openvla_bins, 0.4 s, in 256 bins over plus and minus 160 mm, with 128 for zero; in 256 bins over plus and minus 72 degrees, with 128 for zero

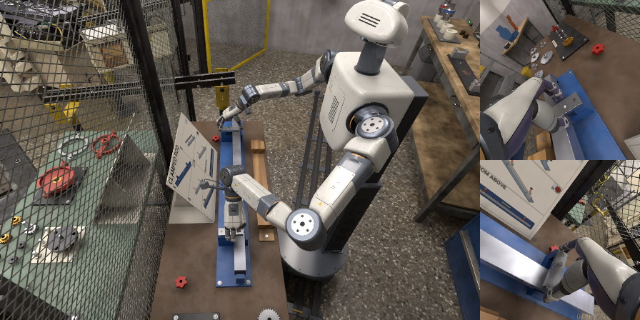R -51 -168 1414, 0 69 72, -100 2 -2, 96, tips 15 -12 123, 23 104 125, 6 106 125, -10 40 66, -21 39 59. L -35 265 998, 0 70 72, -4 -72 70, 36, tips 15 -21 124, 23 -72 125, 6 -72 125, -10 -43 56, -22 -42 51. Base. Camera 985, 1 -69 -72

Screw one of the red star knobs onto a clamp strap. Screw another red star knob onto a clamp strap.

128 97 96 128 127 127 255 128 128 128 128 128 128 128 128 128 128 128 128 128 128 128 119 109 96 129 133 134 155 128 137 128 129 119 128 128 119 128 128 130 134 128 129 133 128 128 128
